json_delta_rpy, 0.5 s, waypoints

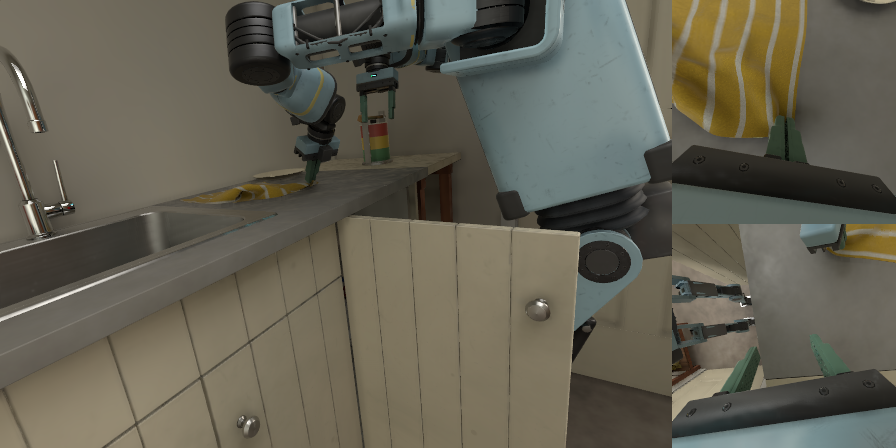R 397 -112 1080, -2 21 -98, 100 8 -1, 70. L 531 65 940, 50 -15 -86, -29 -96 0, 2. Base. Camera -72 833 1064, 55 -79 -26, -83 -54 -12

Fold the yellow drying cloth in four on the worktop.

{"right": {"position": {"x": 0.0, "y": -0.1, "z": -0.1}}, "left": {"position": {"x": -52.0, "y": 16.9, "z": -1.0}, "rotation": {"roll": 0.0, "pitch": 0.8, "yaw": -14.9}, "grip": 0.01}, "base": {"forward": -0.2, "left": 0.0, "turn_left": 0.0}}
